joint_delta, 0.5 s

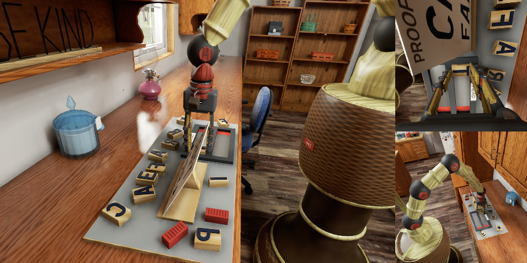R joints -6 34 23 94 0 29 110, 606 60 47, 0 0 -100, 97 -24 0, 49. Torso joints 228. Camera 656 652 396, -7 -89 -45, -100 6 4

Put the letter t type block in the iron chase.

R500499501502505497495515
